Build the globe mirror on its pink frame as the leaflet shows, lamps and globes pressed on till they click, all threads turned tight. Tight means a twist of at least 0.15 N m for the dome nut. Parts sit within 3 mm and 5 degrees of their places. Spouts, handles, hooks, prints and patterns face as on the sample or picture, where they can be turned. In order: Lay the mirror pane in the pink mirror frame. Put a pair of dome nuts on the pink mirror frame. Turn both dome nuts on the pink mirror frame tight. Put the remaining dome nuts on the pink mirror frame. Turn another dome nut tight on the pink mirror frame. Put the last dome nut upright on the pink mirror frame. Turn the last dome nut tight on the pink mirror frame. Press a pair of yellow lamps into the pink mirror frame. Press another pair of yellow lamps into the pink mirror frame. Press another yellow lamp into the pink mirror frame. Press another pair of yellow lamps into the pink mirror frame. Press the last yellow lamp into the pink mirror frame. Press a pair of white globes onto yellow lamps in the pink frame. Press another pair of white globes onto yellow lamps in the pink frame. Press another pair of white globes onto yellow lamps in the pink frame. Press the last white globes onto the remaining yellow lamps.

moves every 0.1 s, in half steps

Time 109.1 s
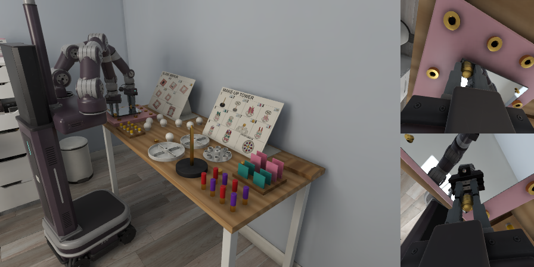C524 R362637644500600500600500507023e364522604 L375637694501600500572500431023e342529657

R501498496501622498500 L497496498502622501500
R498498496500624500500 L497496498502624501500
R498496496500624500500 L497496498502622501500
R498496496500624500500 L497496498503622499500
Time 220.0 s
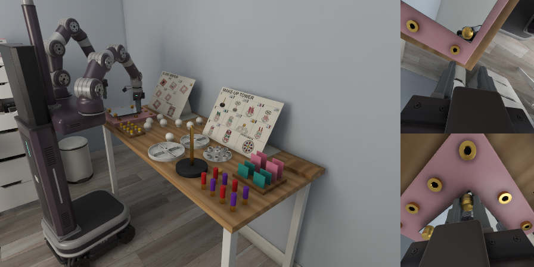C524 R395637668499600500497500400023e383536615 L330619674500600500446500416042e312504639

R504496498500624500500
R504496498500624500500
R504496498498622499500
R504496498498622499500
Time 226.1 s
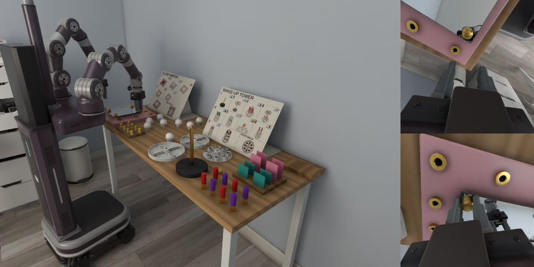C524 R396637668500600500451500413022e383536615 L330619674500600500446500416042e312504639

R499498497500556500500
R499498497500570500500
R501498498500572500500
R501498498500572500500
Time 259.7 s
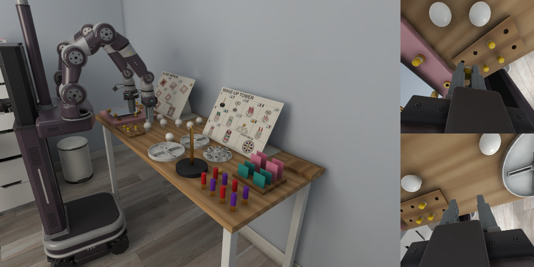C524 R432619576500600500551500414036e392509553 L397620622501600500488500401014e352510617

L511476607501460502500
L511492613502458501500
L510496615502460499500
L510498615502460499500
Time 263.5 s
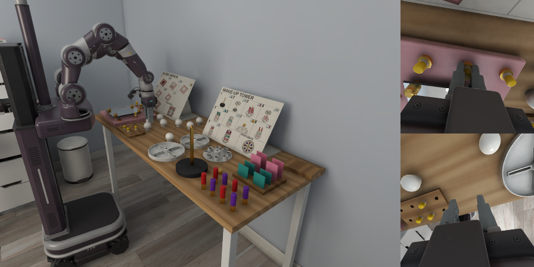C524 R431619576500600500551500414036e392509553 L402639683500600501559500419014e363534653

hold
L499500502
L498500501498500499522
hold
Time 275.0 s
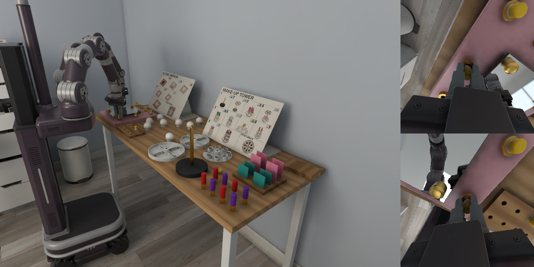C524 R371637634501600500599499486014e364525590 L356637698500600500587500450014e337522662

R499510498
L499504498
hold
hold
L499504498
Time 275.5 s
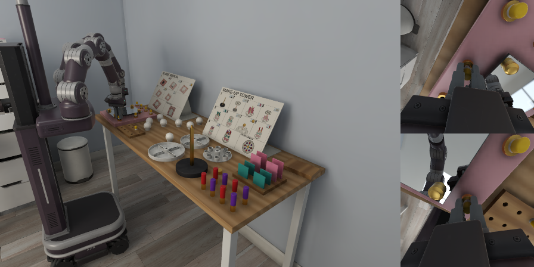C524 R371638633501600500599499486014e364526591 L356638698500600500587500450014e337523662

R501502498 L499510498
R501510498 L499516498
R500514500 L497518497
R500516500 L497512497
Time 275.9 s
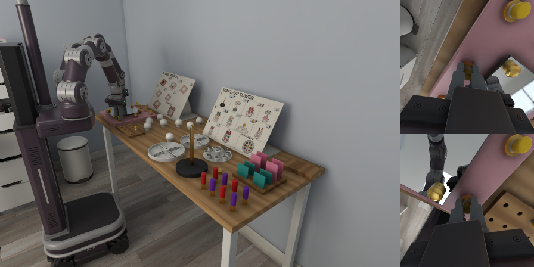C524 R372639633500600500599500486014e364527591 L356639698500600500587500450014e338524663

R500518500500498500500 L497514497
R500520500 L497518497
R500522500 L497522497
R500524500 L497524497
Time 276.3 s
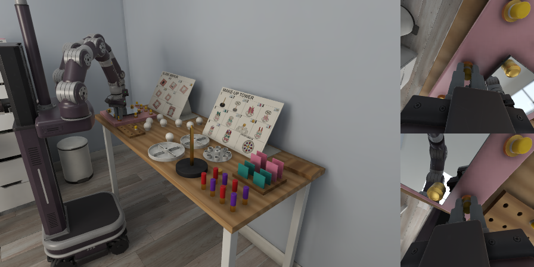C524 R372639633500600500599500487014e365527591 L356639698500600501587500450014e338525664

hold
hold
R498510499 L497512497
R499500498498500499522 L497502497498500501522
R499498498 L497498497
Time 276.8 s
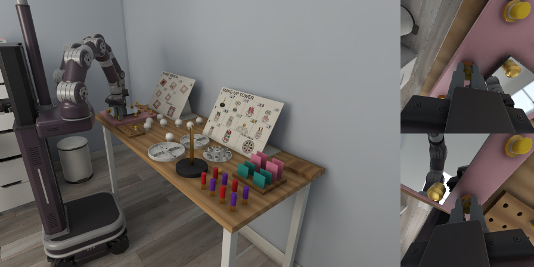C524 R372639633500600500599500487026e364527591 L356640698500600500587500450023e338524663

R498496499500500500500
R499494498
hold
hold
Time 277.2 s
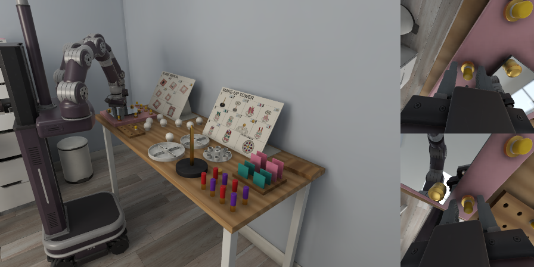C524 R371639634500600500599500487036e364527591 L356639698500600500587500450036e338524663

R501496498 L499494498
R501482498 L499476498
R501464496 L502452494
R503446488 L509432476500506500500
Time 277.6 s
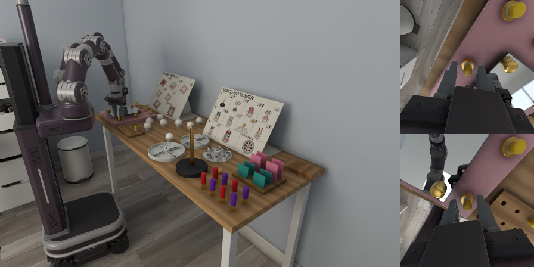C524 R372635634500600500599500487036e364524589 L356635697500600500587500450036e336521661

R510436480500502500500 L521428456500512500500
R525440464500514500500 L533448430500522500500
R538452447500524500500 L543474410500530500500
R548470435500530500500 L547492401498534499500
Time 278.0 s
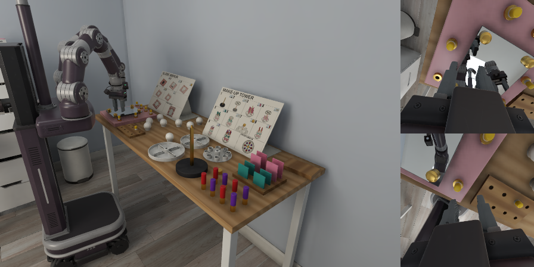C524 R376623627500600501598500478036e366515580 L363624685500600501579501438036e337512649

R552484430500530500500 L550498400498534499500
R552490428498530499500 L548500399498534499500
R550490427498528499500 L548500399498532499500
R553490426498528499500 L548500399498532499500
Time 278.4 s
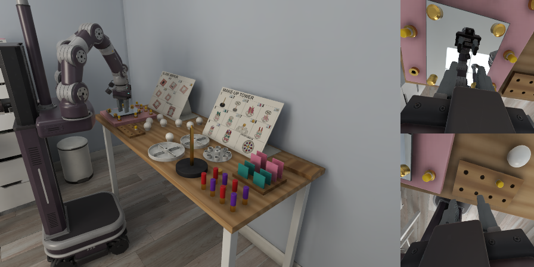C524 R387620612500600501591500458036e371509570 L373624664500600501562501421036e342509638

R553490426498528499500 L548500399498534499500
R552490428498530499500 L550500400498534499500
R552490428500530500500 L548500399498534499500
R552490428500528500500 L548500399498532499500
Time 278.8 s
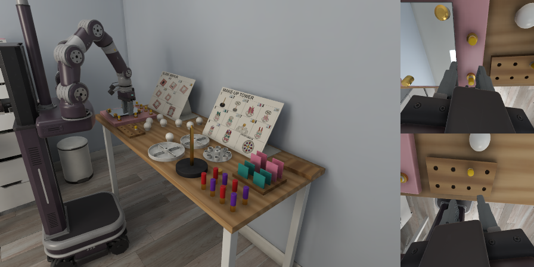C524 R398618597500600501580501440036e375506561 L384624644499600501541501409036e347509628

R552490428498528499500 L548500399498532499500
R552490428498528499500 L548500399498534499500
R550490427499528498500 L548500399498534499500
R550488429499528498500 L550498400499534498500
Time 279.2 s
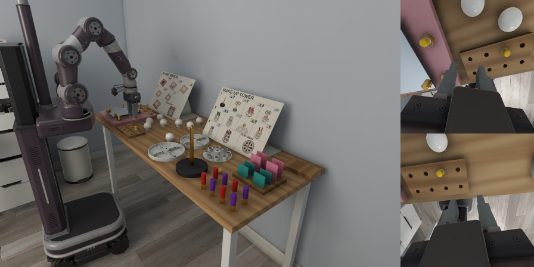C524 R409616582500600501567501425036e378503552 L394624624499600501519501402036e353511618

R549490431498528499500 L547502401498532499500
R544496442498524499500 L539522414498532499500
R534506456498520499500 L532542432496528499500
R520516475 L519548462497520497500
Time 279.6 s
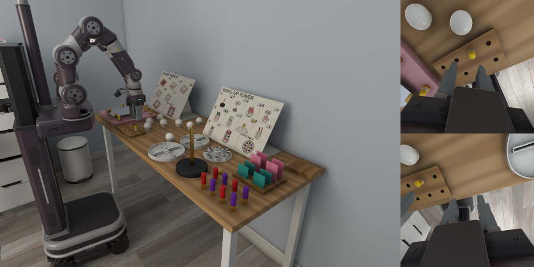C524 R418616570499600501553501415036e382503547 L403628606499600501496501400036e360516608

R507520490499504498500 L506542487499512498500
R499514498 L499526498
hold
R498500499 L498500499
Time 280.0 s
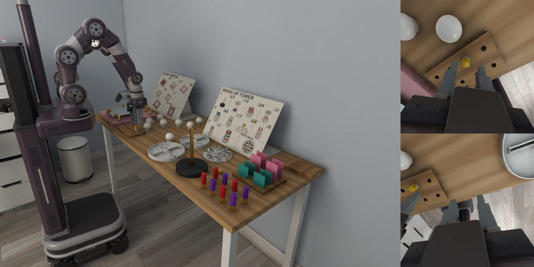C524 R419619568500600501551501414036e384505548 L404634604500600500491500400036e363520607

hold
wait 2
L498498501
R498498501
L498500501
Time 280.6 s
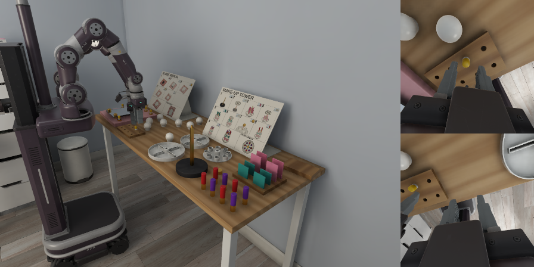C524 R419619568500600500551500414036e384505548 L404634604500600500491500400036e363520607

R499498502 L498500501
hold
hold
L498522501
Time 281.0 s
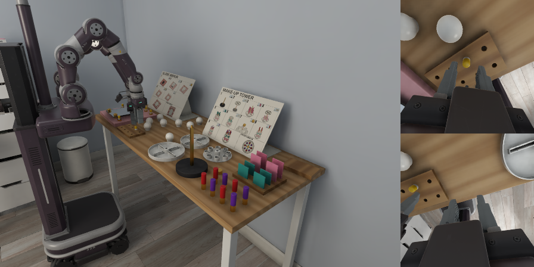C524 R419619569500600500551500414036e384505548 L404634605500600500491500400036e363520607

L499544504
L499548504
L499538502
L498520501
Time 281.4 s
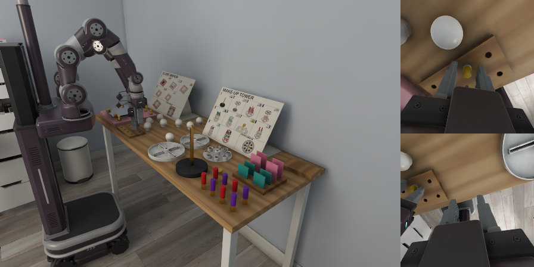C524 R419619569500600500551500414036e384505548 L404644605500600500491500400036e368526607

hold
L498498499
L498500499500500500464
hold
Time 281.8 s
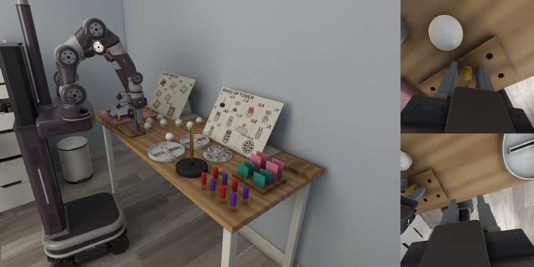C524 R419619569500600501551500414036e384505548 L404644605500600500491500400035e368527607

hold
hold
hold
hold
L498474499
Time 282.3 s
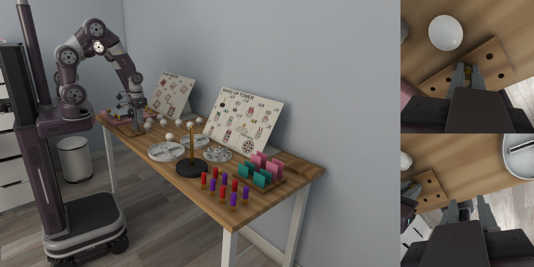C524 R419619569500600501551500414036e384505548 L404644605500600500491500400015e368527607

L498446499
L493420502
L487406511500498500500
L473406530499490502500
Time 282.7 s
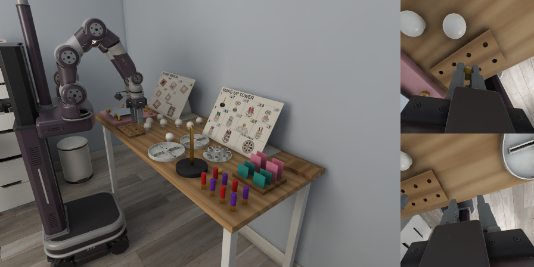C524 R419619569500600501551500414036e384505548 L402627607501600500492500400015e360517608

L455418549499478502500
L439446568499466502500
L429474580501458502500
L424492584501458502500
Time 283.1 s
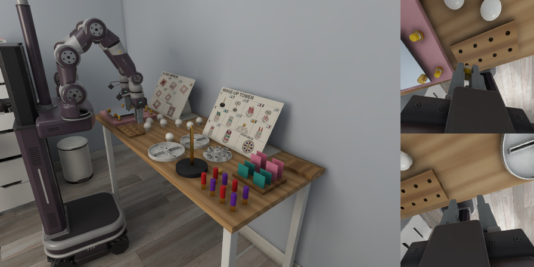C524 R419619569500600501551500414036e384505548 L392618619500600499513499401015e347507615

L421498586502458501500
L421500586502458501500
L421500586501458502500
L422500584501460502500
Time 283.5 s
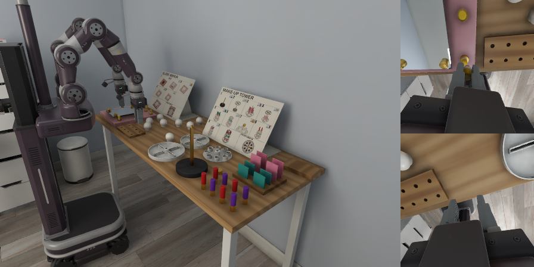C524 R419619569500600501551500414036e384505548 L374618638501600499545498411015e337503623

L421500586501460502500
L423500586503458503500
L421500586503458503500
L423498586503458503500
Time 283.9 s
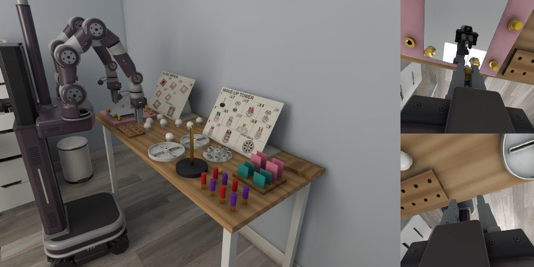C524 R419619569500600501551500414036e384505548 L358618656501600499569499428015e330502630

L421500586501458502500
L422500584501460502500
L424500584502460501500
L430502578503462503500
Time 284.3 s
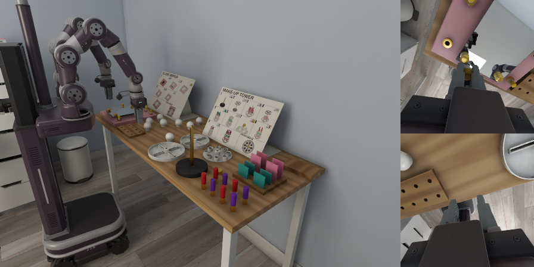C524 R419619569500600501551500414036e384505548 L342618673501600499587498451015e324503638

L439506566503466503500
L459516542501478502500
L479526521
L492522506
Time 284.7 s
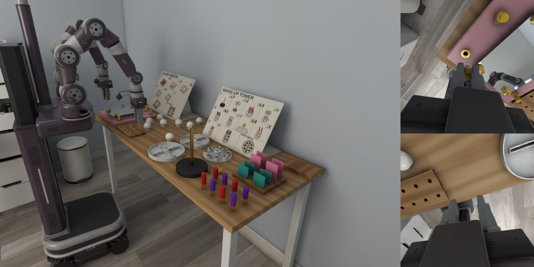C524 R419619569500600500551500414036e384505548 L335622681500600499593500463015e322506645

L498508501502498501500
hold
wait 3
L499498498
hold
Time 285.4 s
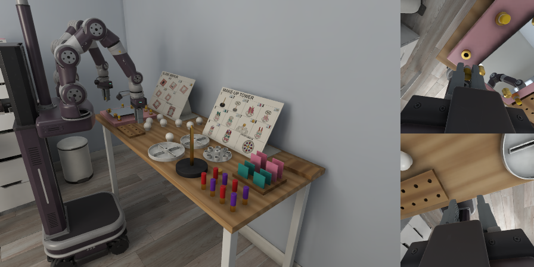C524 R419619569500600500551500414036e384505548 L335622681500600500593500463015e322506646

hold
hold
L499516498
L497536497
L494552498
